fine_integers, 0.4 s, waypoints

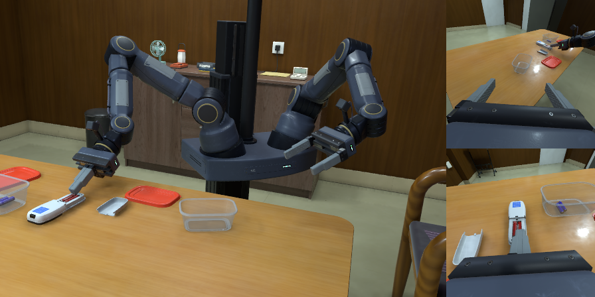R 308 -677 32, 57 -66 -49, -76 -65 0, 0. L 570 -178 140, -3 -91 -41, -100 3 0, 108. Camera 1350 -779 468, -85 42 -30, 43 90 5
30761,-67703,3156,21779,-9961,12765,0,56965,-17780,13969,14824,-15338,9583,10768

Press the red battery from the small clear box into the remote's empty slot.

31168,-68196,3616,21891,-10059,12669,188,56993,-17835,13956,14829,-15344,9578,10768
